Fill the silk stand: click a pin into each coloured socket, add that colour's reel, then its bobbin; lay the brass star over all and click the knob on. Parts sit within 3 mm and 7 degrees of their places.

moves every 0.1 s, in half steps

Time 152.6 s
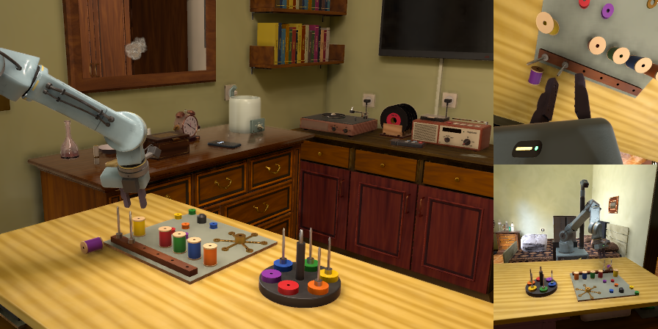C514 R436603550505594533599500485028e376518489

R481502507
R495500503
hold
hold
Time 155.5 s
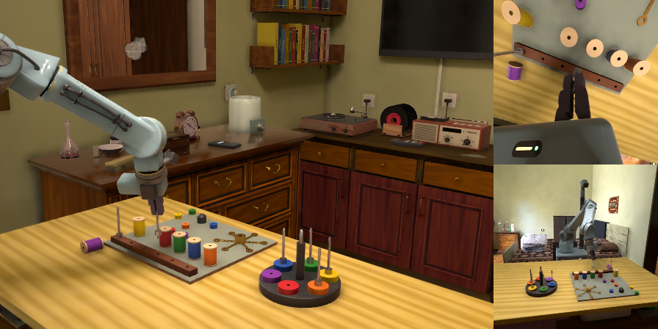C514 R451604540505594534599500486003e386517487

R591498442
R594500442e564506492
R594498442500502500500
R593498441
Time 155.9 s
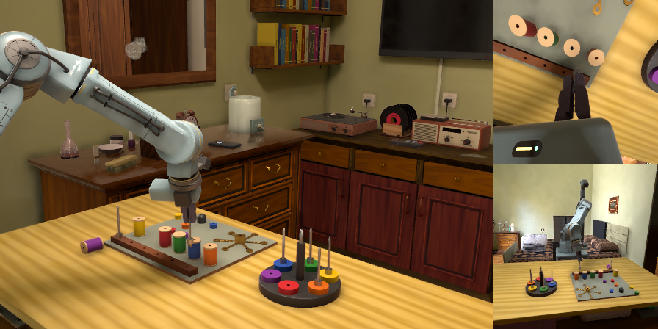C514 R471604528505594534599500485003e400518485

R593498441
R591498442
R592500443
R591500442
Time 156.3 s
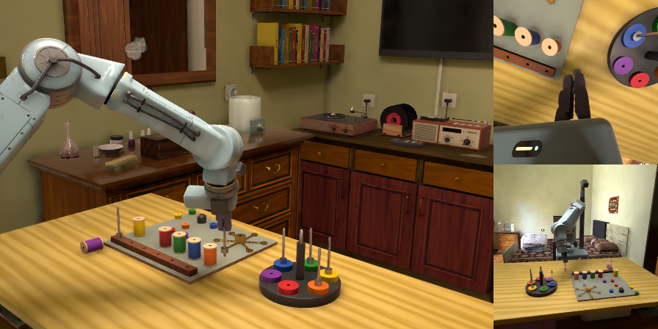C514 R491604516505594534599500485003e415520481

R593498441
R591498442498500501500
R592500443
R590504444
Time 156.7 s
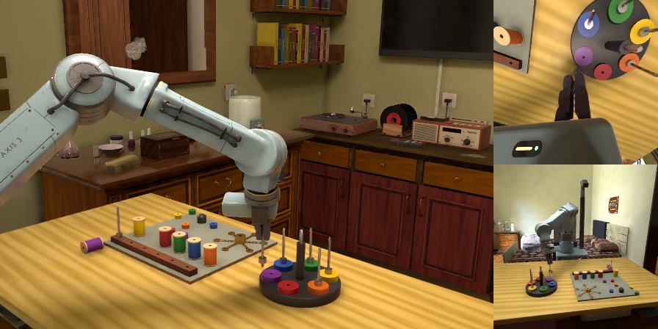C514 R512603503505594533599500485003e432526476

R576508451
R556512464
R530512481
R512508492
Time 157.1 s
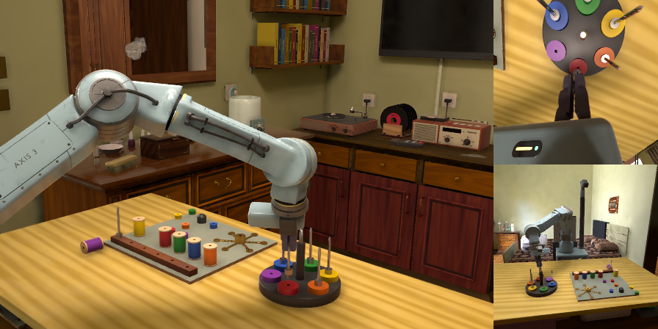C514 R522606496505594533599500485003e442533471

hold
hold
hold
R500510500501498502500
R500520500
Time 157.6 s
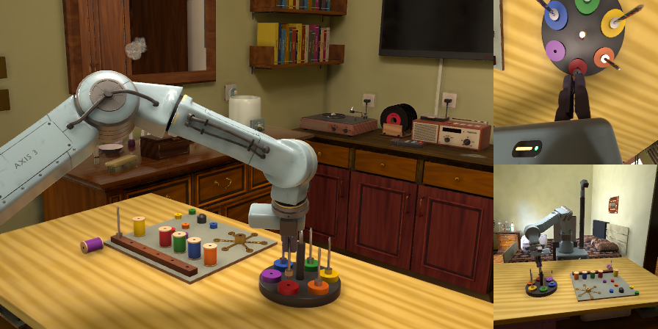C514 R522607497505594534599500485003e443533471

R500522500501500502500
R500516500
R500516500
R500522500
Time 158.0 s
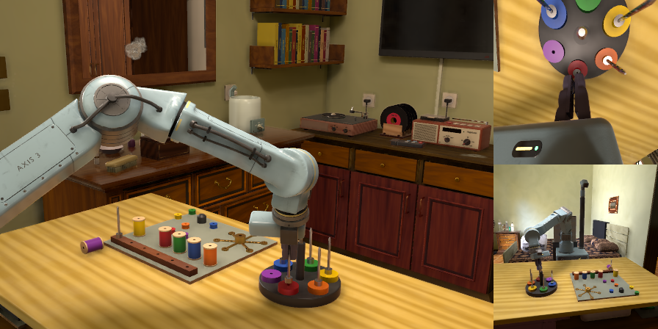C514 R522610496504594534599501485003e444535471

R498524501
R500528500
R500522500501500502500
hold
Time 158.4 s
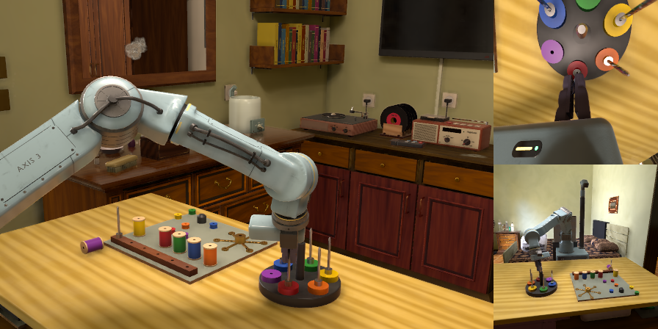C514 R522612496504594535599501485003e445535471

R499522503
hold
R499520503
R499510503
R501500502
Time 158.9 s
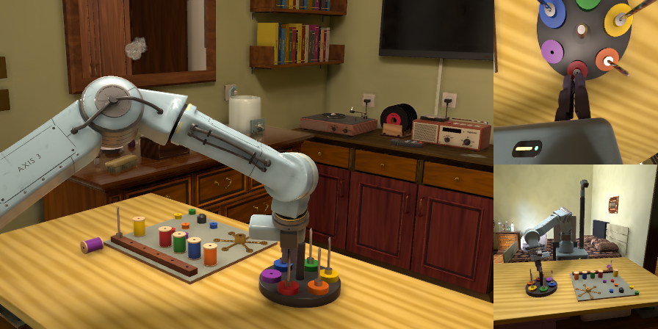C514 R522612496504594535599501485003e444535471

R501496502
hold
hold
R500500500500500500500
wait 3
R500500500500500500510
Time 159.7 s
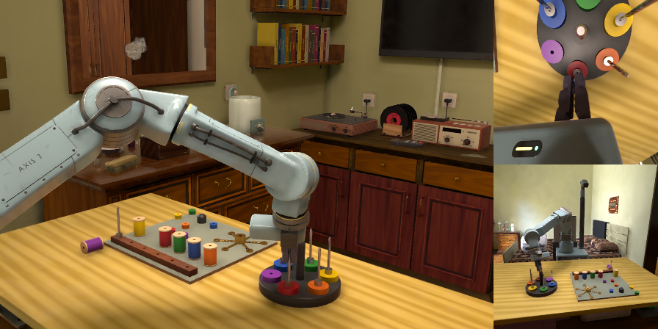C514 R522612496504594534599502485003e445535471

R500500500500500500508
hold
hold
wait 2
R502490499
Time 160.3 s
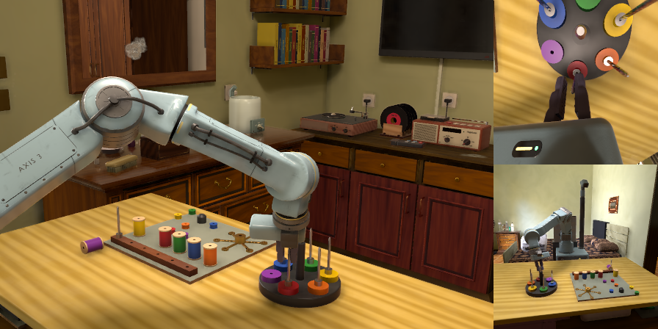C514 R522611496504594534599502485014e445535471

R504476500
R503450501
R496434505500500500514
R467436523
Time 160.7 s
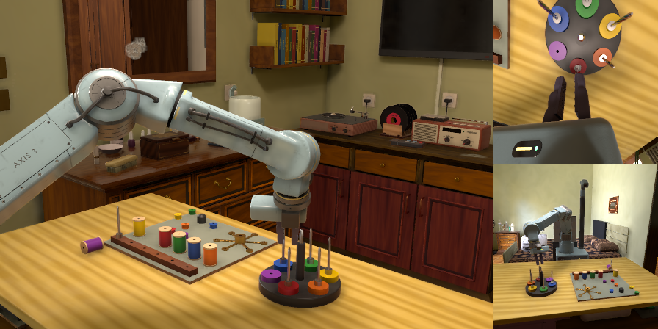C514 R522600497504594534599501485019e443532469

R434456542500498500500
R414480558502496499500
R409498558500496500500
R406508560500496500500
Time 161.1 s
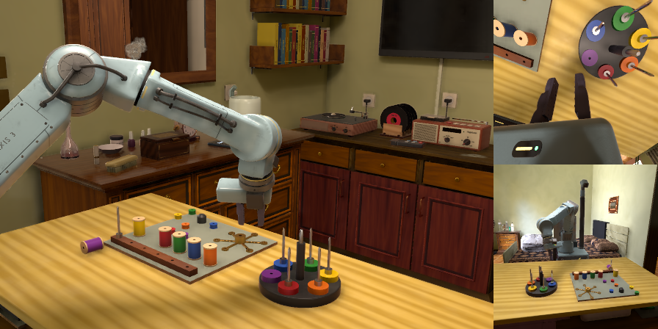C514 R503597509503594535599501488028e429523474

R403508564500496500500
R405508563500496500500
R405508563500496500500
R404508562500496500500
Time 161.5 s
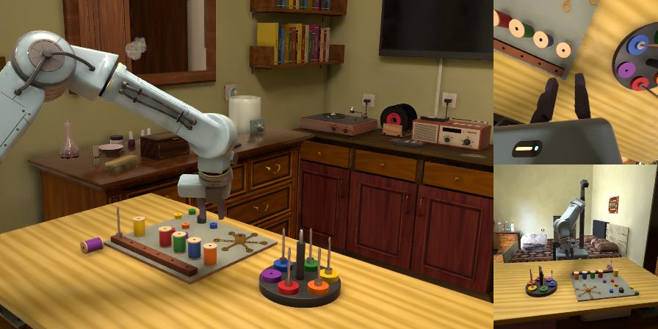C514 R482599523502594535600501491028e414517479

R406508560499496498500
R405510563500496500500e431496523
R405508563500496500500
R406508560500496500500
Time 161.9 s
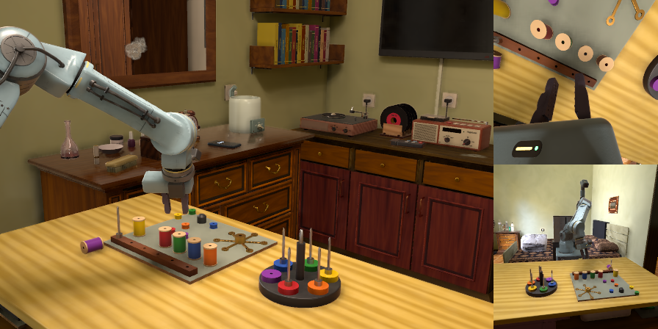C514 R461601536502594534600500494028e399516483

R406506560500494500500
R404508561
R405508563500496500500
R405510563500496500500
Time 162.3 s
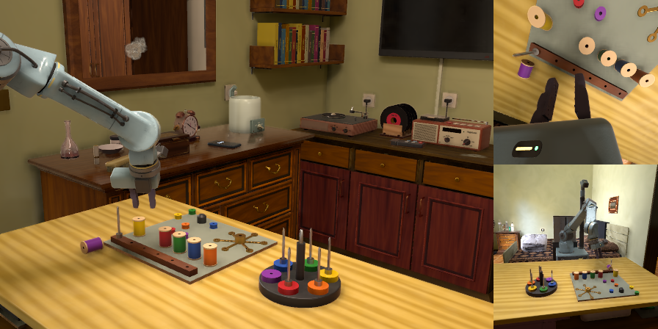C514 R440602549501594534600500497028e385516487

R408508561500496500500
R421508551500496500500
R439506539
R465502523500498500500
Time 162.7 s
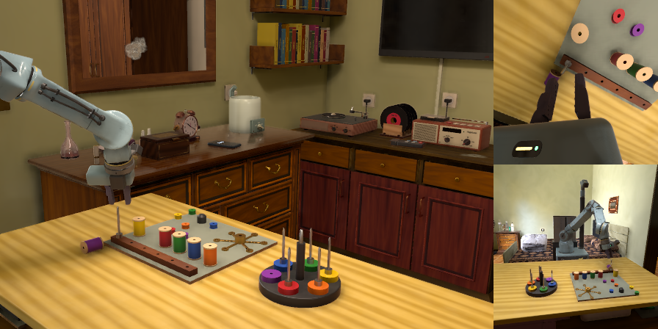C514 R425604559500594534600500499028e375519490

R485500510
R497500502
hold
hold
R493524507500500500488
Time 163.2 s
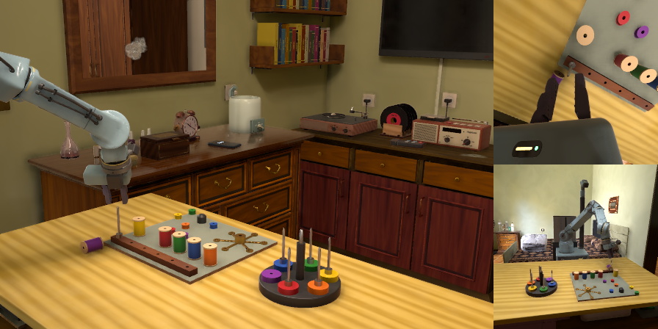C514 R424604560500594534600500500028e374520490

R485544514502500499485
R487550513
R492538503
R494522499
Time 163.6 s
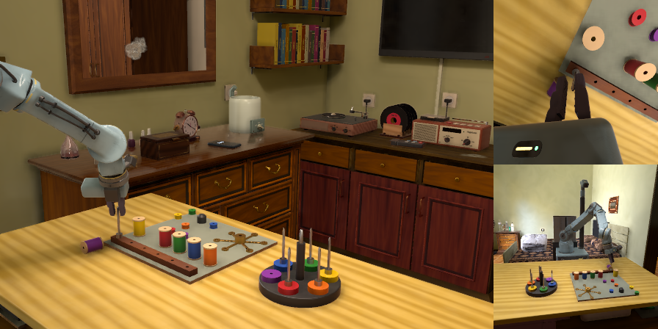C514 R421613562501594534600500500013e373524493

R493510500
hold
hold
R502500499500500500487
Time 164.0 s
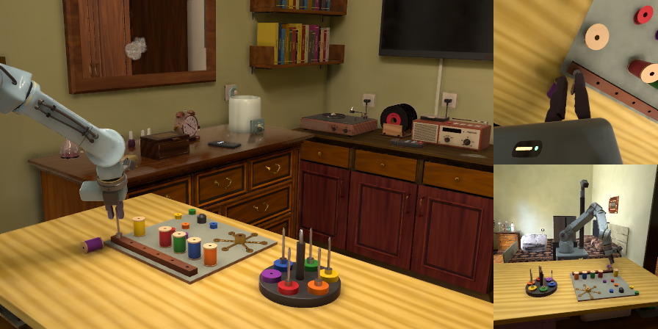C514 R420614562500594534600500500013e373524494

hold
hold
hold
hold
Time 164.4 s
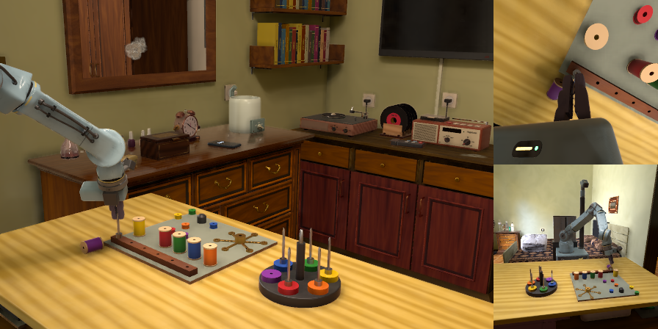C514 R421614561500594534600500500004e373524494

hold
hold
hold
R500486500
R502470499
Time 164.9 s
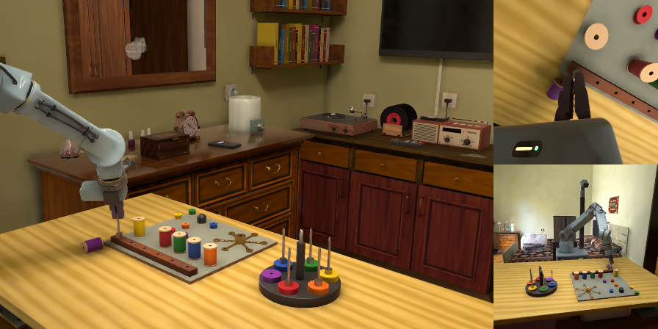C514 R421614561500594534600500500004e373524493

R513452494
R530444483
R559452467
R583466452
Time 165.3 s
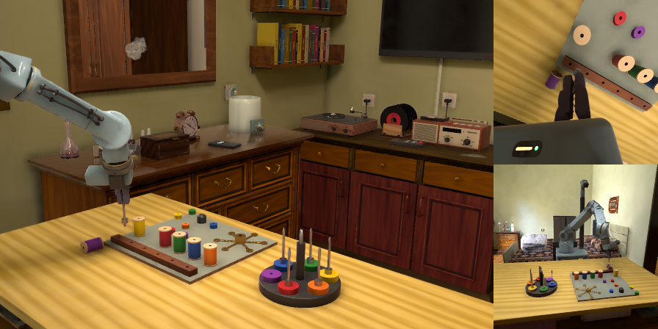C514 R427603558501594535600499500004e376518489

R596484446498502501500
R598494445e559496493
R596500446e561500494
R599500444e566502491
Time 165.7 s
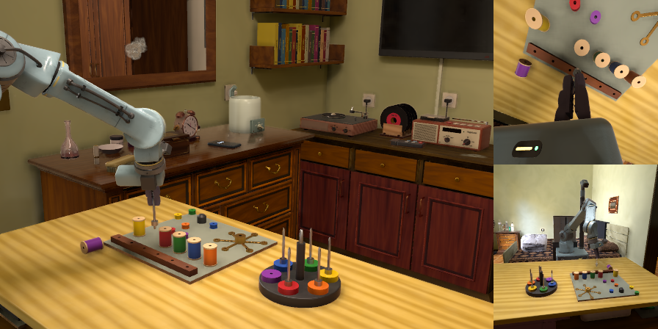C514 R448601546500594534600500499004e389516486

R598498445
R596500446
R598500445
R599500444
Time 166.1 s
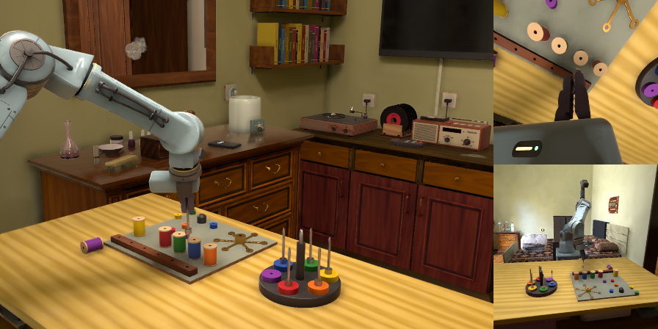C514 R470600534501594534600500499004e404518484

R598500445
R596498443
R596500443
R596500446
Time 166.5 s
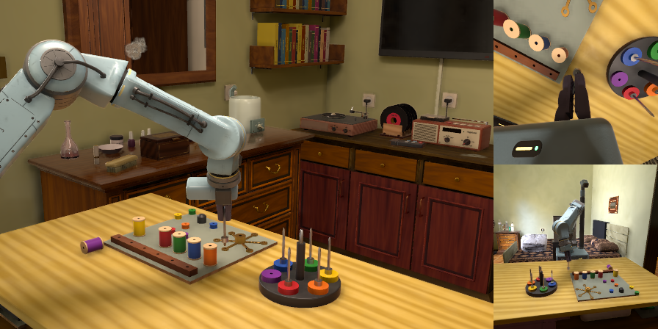C514 R491600522501594535600500499004e420522480

R596506446
R592512448
R573522458
R551528472
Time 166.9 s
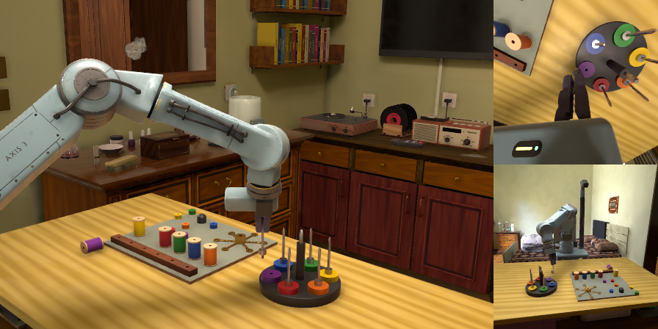C514 R510603511500594535600500499004e435529475

R525522487
R510514494498500501500
hold
hold
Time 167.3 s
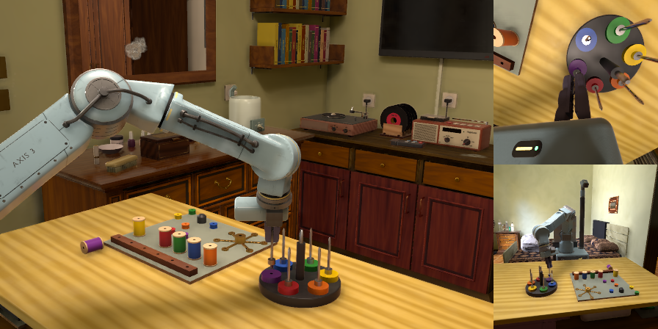C514 R514606510500594534600500499004e439532474

hold
R498508501
R499518498502500499500
R499520498
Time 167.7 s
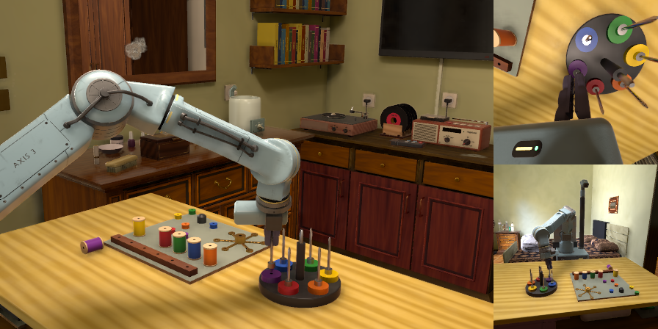C514 R514609509501594535600500499004e439533475

R500516500
R500516500
R500520500
R500524500
